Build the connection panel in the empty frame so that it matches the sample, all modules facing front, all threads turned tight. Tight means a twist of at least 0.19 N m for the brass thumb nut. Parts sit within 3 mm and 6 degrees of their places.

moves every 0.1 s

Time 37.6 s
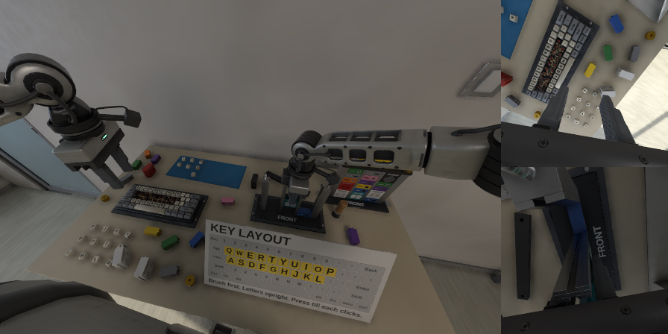C545 R534614330500600501481501402021e585532288 L424574317500600500510500401044e375530265 E514545

R500500500500500500523 L501501500
L505506498500497500500
R500498500 L510512495499492500500
R500492500 L519522491498486500500
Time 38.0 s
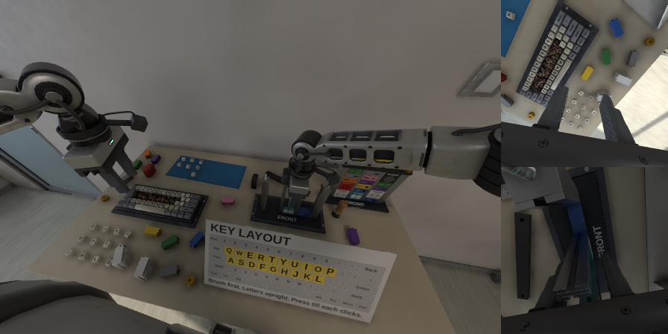C545 R534614330500600501481501402044e585532288 L427577316500600499519499402044e375530266 E514545

R500482500 L527532488498480499500
R500467500 L533541485498475499500
R500454500 L537546483497472499500
R500443501500501500500 L540547482497471498500
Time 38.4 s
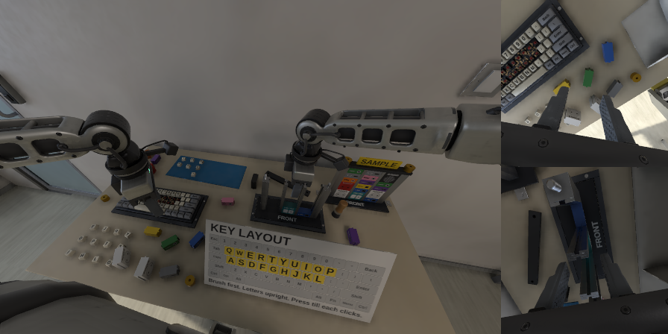C545 R534598330500600501481501402044e587525287 L442596309502600496553495415044e378528275 E514545

R502438499499503500500 L540547483498471498500
R512442490499506500500 L536543485499474498500
R525453480500508500500e526470478 L530538487499478498500
R539471469500508500500e538481469 L519529492499486498500
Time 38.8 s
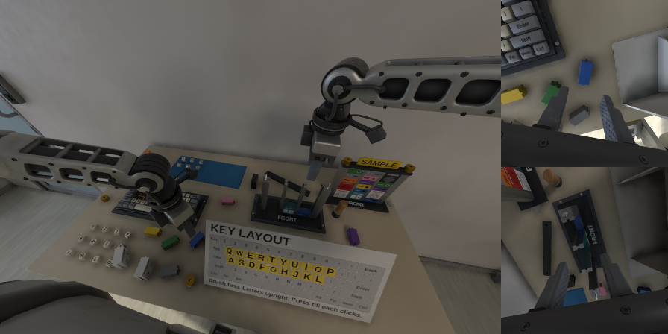C545 R539577326500600501473501404044e595512281 L455612304506600495577492437044e387529291 E514545

R548487461499507500500e545493461 L508520497500493499500
R551497458499507500500e546499454 L502510499
R552500458499507500500
R553501457499507500500 L500500500
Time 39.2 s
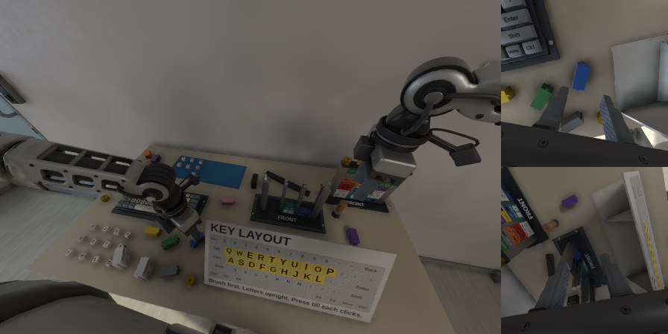C545 R563573307500600501462500407044e614510261 L457617303507600495581491442044e389531294 E514545

R553502457499507500500
R553502458499507500500
R553502458499507499500
R553502457499507499500
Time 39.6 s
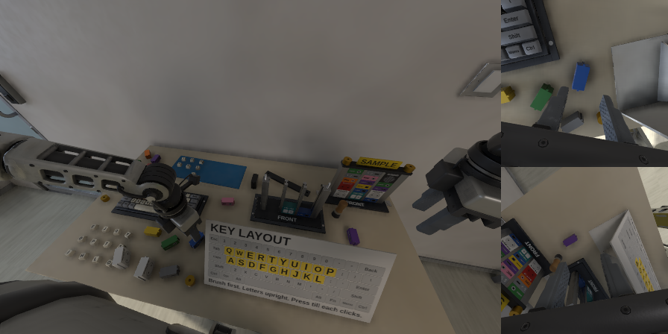C545 R585574289500600500453500412044e627517234 L457617303507600495581491442044e389531294 E514545

R552502458499507500500
R548501462500506500500
R541501466499506499500
R531501475499504499500
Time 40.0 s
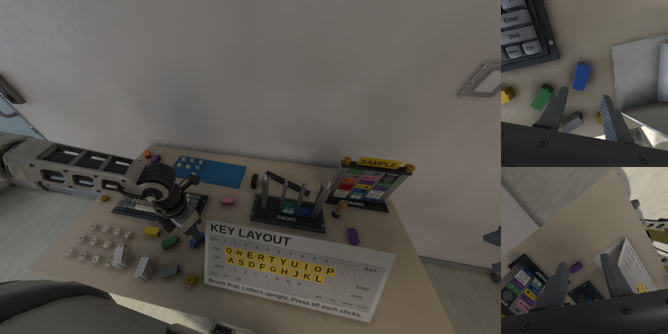C545 R604574274500600500445500417044e628527208 L457617303507600495581491442044e389531294 E514545

R520501485499502499500
R510501493
R504501498500501500500
hold
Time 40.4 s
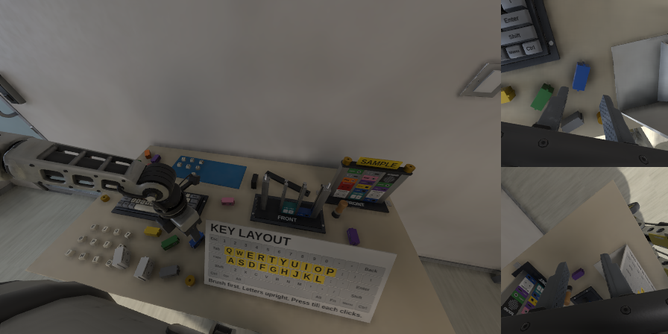C545 R608574271500600500444500417044e627530202 L457617303507600495581491442044e389531294 E514545

hold
L499508500500501500500
L499518501
L499528501499501500500
